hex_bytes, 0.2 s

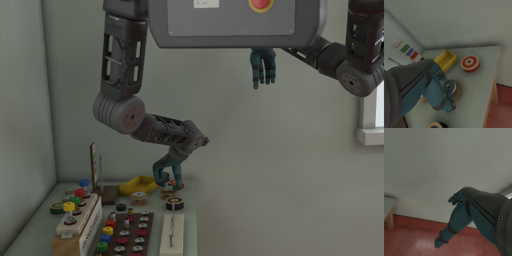R 201 224 1631, 0 100 0, 33 0 94, 96, tips 15 -12 123, 21 106 124, 4 106 125, -13 107 122. L -92 565 1655, 0 100 0, 79 0 -62, 20, tips 16 -22 107, 17 -70 108, 6 -44 66, -10 -41 58. Base. Camera 591, -1 21 98, 100 3 0

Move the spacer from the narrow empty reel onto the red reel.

80080080080080080000080080080080080080080080080080080080093C779775800800800F3980B7EE80580B813802800800800800800800800800800
